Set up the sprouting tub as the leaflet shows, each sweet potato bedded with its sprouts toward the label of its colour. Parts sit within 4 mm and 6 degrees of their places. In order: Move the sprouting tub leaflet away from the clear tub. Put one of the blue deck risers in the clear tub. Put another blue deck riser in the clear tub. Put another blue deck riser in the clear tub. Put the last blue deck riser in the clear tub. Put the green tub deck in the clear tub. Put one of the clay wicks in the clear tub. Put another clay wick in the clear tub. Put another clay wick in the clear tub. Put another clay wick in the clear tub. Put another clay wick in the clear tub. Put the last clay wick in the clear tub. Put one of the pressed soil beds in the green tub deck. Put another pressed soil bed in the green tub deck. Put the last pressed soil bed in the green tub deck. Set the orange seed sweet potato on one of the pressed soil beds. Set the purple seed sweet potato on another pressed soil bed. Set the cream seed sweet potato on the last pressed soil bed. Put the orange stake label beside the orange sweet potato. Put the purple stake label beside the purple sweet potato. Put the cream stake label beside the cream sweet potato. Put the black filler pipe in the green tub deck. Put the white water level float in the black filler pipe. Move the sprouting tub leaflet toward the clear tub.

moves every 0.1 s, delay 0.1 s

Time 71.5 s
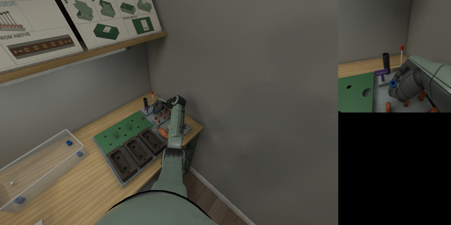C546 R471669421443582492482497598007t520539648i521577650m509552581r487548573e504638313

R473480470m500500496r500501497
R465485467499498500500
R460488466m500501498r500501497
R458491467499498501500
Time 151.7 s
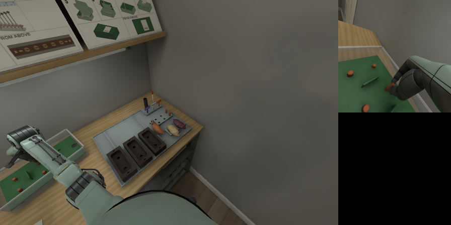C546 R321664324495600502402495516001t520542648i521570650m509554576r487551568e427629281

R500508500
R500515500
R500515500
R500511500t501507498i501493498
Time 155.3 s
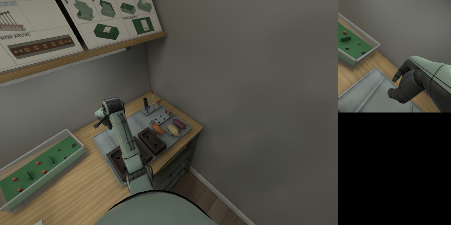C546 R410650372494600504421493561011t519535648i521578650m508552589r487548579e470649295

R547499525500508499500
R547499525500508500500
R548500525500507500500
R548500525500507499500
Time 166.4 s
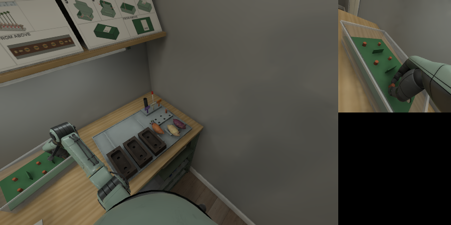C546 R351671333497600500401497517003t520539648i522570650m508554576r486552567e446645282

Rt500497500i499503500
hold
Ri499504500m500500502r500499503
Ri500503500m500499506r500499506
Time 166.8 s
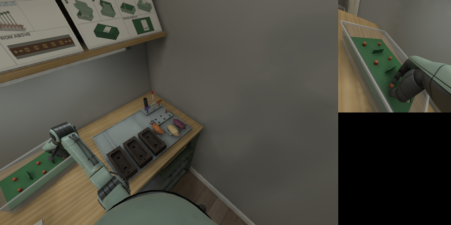C546 R351670333497600500401497517007t520537648i521572650m508554576r486552567e446645282

R500498500i500503500m500499504r500499506
R500489500t500498500i500503500m500499508r500499506
R502478501r501498505
R514472508501501500500m500500506r501498505
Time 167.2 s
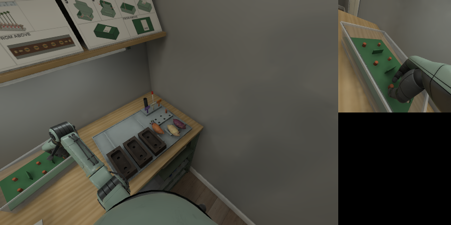C546 R351668333497600500401497517009t520536648i521576650m508552582r486551574e446644283

R526470517
R536475523501501499500m500500503
R542482527502502499500
R544489528502502499500
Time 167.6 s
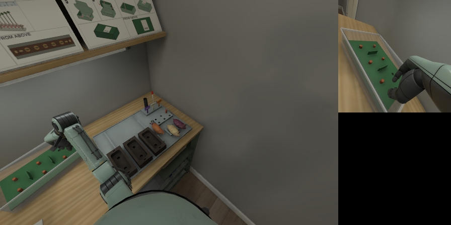C546 R361656339497600502402496518011t520534648i521578650m508552589r487549579e448643287

R545493529502501499500
R546496530502501499500
R546497530502502500500
R545498530502502500500
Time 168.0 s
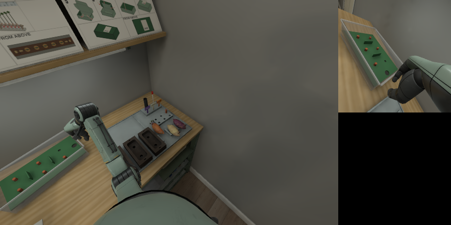C546 R381653352497600506402496520011t520534648i521578650m508552590r487549579e457645292

R546499529502501499500
R546499529502502499500
R545499530502502499500
R545499530502502499500
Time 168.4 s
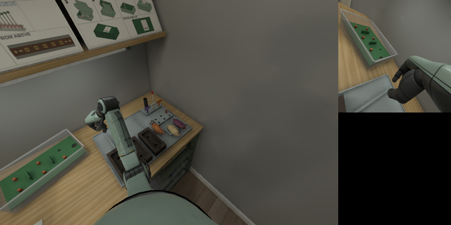C546 R401652366497600509403495523011t520534648i521578650m508552590r487549579e467646297

R545499529503502499500
R546500529
R545500529502501499500
R545500530503502499500
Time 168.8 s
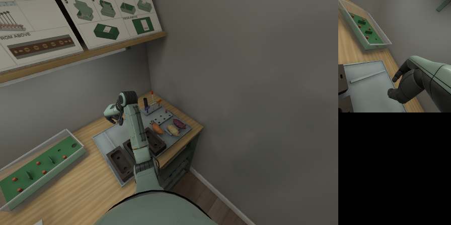C546 R422652379498599512403494525011t520534648i521578650m508552590r487549579e476645303

R545500530503502500500
R545500529502502500500
R546500529502502499500
R546500529503502499500
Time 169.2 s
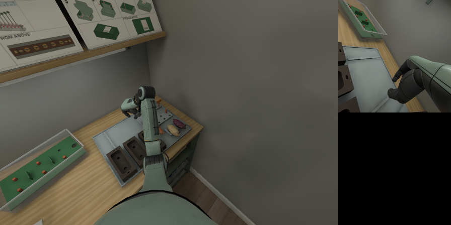C546 R442652393498599516404493527011t520534648i521578650m508552590r487549579e486642309

R545500530503502500500
R545502530503502500500
R545502529503502499500
R545503529503502499500
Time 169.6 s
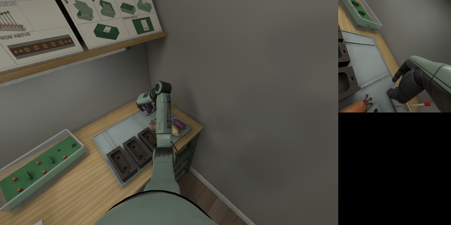C546 R462652406498598520405493530011t520534648i521578650m508552590r487549579e495637315

R545505529503502499500
R544509528503502499500
R541512526502502499500
R532517521502502499500
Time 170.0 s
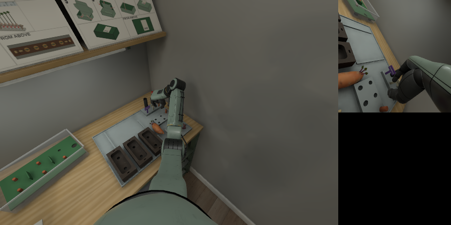C546 R482655420500597523406492532011t520534648i521578650m508552590r487549579e505629321

R522520515
R510518507
R503512502
R499507500
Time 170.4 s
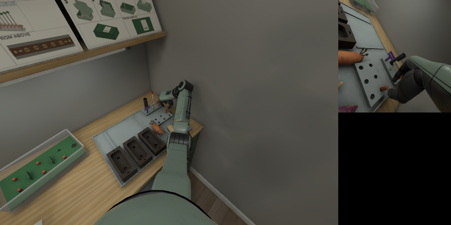C546 R493663427500597524406492533011t520534648i521578650m508552590r487549579e510624324

R499504500501500500500
R499502500
hold
hold
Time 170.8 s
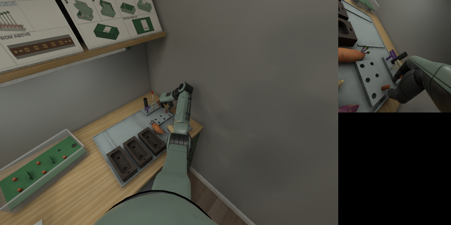C546 R493665427501597525406492533011t520534648i521578650m508552590r487549579e510625324

hold
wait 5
R500506500
R500512500500501501500
R500513499
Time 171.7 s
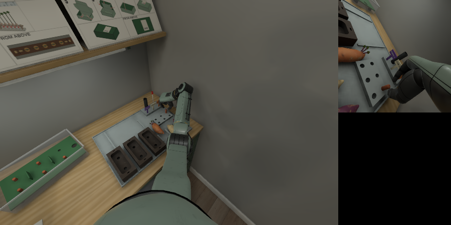C546 R493666427501597525406492533011t520534648i521578650m508552590r487549579e510625324

R500510499
R500505500
hold
R500500500
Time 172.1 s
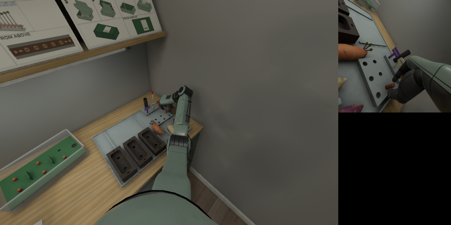C546 R493670427500597525406491534011t520534648i521578650m508552590r487549579e510627323

Rt500501500
Rt500504500i500496500
hold
Rt500504500i500496500
Rt500503500i500496500
Rt499503500i500496500
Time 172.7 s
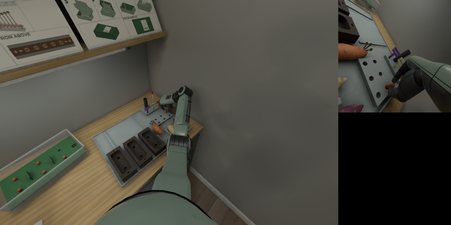C546 R493670427500597525406491534005t520538648i521574650m508552590r487549579e510627323

Rt500503500i501496500
Rt500501500i500499500
Rt500503499i500497499m500501499
Rt501506498i501493498m500500497r500500497
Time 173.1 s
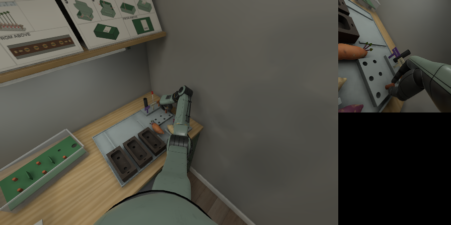C546 R493670427500597525406491534002t519540649i522571650m508552590r487549579e510627323

R500498500t501509497i502490497m500499496
R500489500m500500496r500500496
R499479499t501509497m500500496r500500497
R492470496500498500500t501509498m500500496r500500497
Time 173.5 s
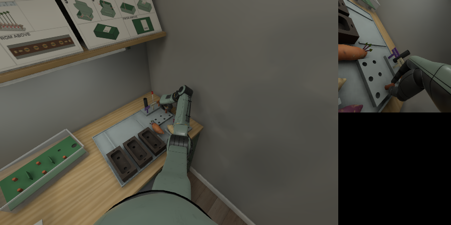C546 R493668427500597525406491534000t520541648i522569650m508552586r487549576e510626323

R483466491500497500500m500500496r500500497
R472470485500495500500m500500496r500501497
R462479480499493500500m500500496r500501497
R456485478499492500500t502509497m500500496r500501497
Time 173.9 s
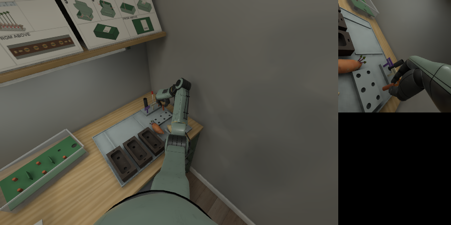C546 R486655423499597526405491530000t519541648i522569650m508552580r487549572e507627323

R454489477500492500500
R454493476500491500500m500501498r500501498
R454494476499491500500
R454495476499492500500t503509498m500502499r499502499
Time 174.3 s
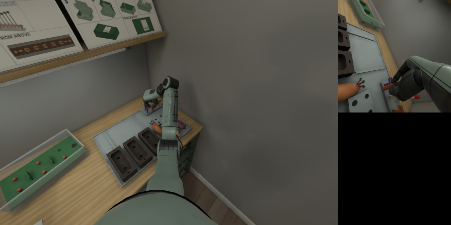C546 R466649413496597526402492518000t519542648i522569650m508553576r487550569e498632320

R454496476499492500500
R454497476499491500500
R454496476499491501500
R455496476500492501500
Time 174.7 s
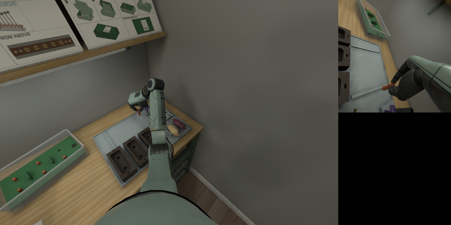C546 R445647402494597524400493505001t520542648i522569650m508554575r486552568e488635317

R455497476500492500500
R454497476499491500500
R454497477499491501500
R455497477500492501500
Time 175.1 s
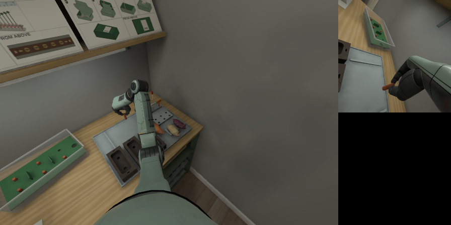C546 R425646391491597523401493492001t520542648i522569650m508555575r486552568e478636314

R455497476500492500500
R454498476500492500500
R454498476500492501500
R455498476500492501500
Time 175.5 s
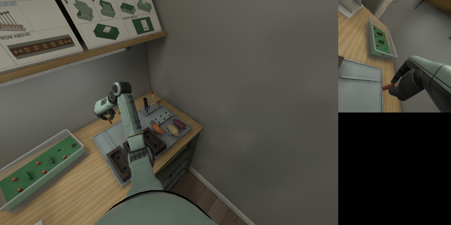C546 R404645380488597522402493480001t520542648i522569650m508555575r486552568e468635311

R455497477500491500500
R455498477500491500500
R454499476500492501500
R454499476500492501500
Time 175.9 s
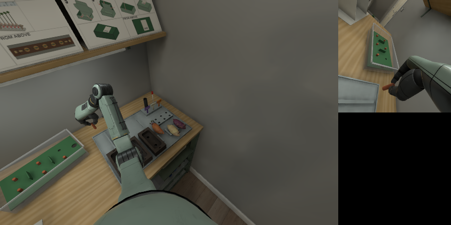C546 R384644369486597520406493467001t520542648i522569650m508555575r486552568e457632308

R455500476500492501500
R457502477500492501500
R458504478500492501500
R458506478500493500500
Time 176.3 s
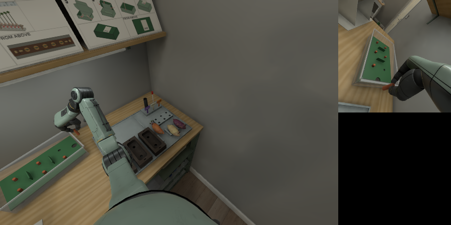C546 R363644358483597518411493455001t520542648i522569650m508555575r486552568e446628306

R458509478500493500500
R459515479500493501500
R463520481500493501500
R473522486500495501500
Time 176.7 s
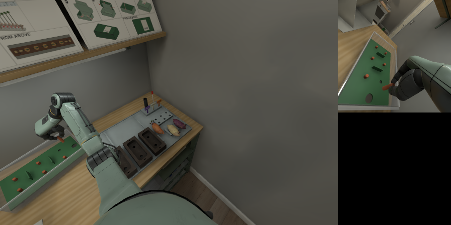C546 R345649348481597516416493446001t520542648i522569650m508555575r486552568e436621303

R483522491501497501500
R492517496501498501500
R499512500
R501507501
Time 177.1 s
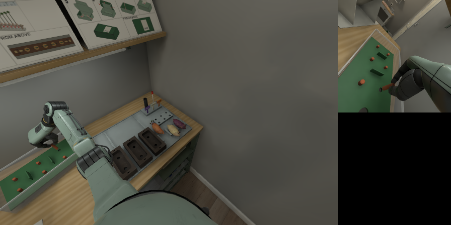C546 R336658343480597515420493441001t520542648i522569650m508555575r486552568e432618301

R501504500
R500501500t504509497
hold
hold
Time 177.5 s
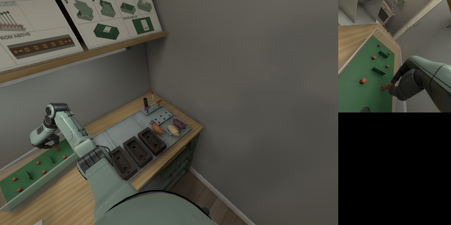C546 R336660344480597515420492441001t520542648i522569650m508555575r486552568e432619300

hold
hold
Rt500509497
hold
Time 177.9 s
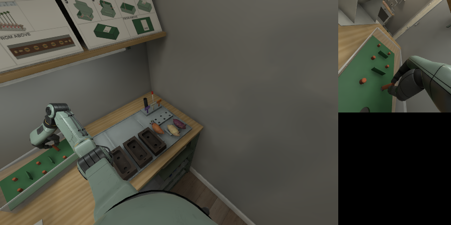C546 R336660344480597515420492441001t523541648i522570650m508555575r486552568e432619300

hold
hold
R499502501501500499500
R499505501502500499500
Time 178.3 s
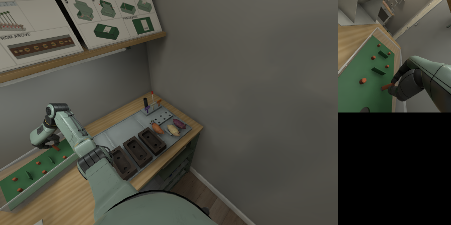C546 R336660344480597515420492441001t522541648i522570650m508555575r486552568e432619300

R499507500
R500508500
hold
R500501500
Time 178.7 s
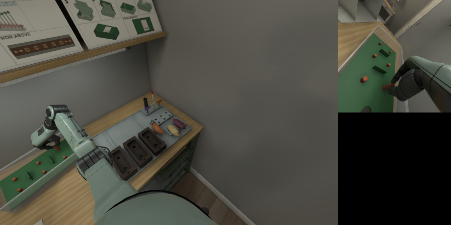C546 R335663344481597517420494440001t522541648i522570650m508555575r486552568e432619300

R500500500t499509498
hold
R500501500
R500508500
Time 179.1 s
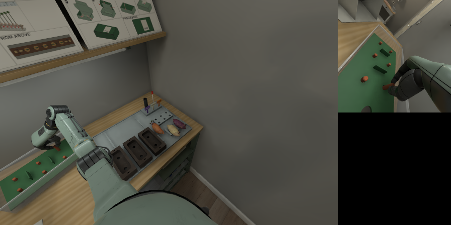C546 R335664344481597517420494440001t521541648i522569650m508555575r486552568e432619300

R500515500
R500516500
R501512500t501507498i500494498
R501506500t500502499i500498499
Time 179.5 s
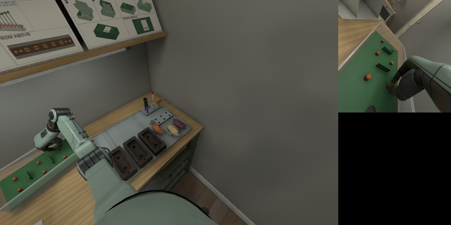C546 R335669344481597516420494440001t520541648i522569650m508555575r486552568e432619300

R500502500t500499500i500501500
hold
Rt500499500i500501500
Ri500501500
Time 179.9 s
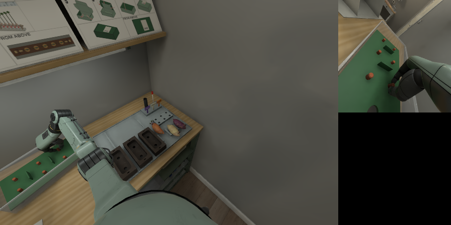C546 R335671344481597517420494441004t520540648i522571650m508555576r486552568e432620300

Rt500497500i500503500
Rt500497500i500503500
Ri499503500m500500502r500498504
Ri499502500m500498507r500499506
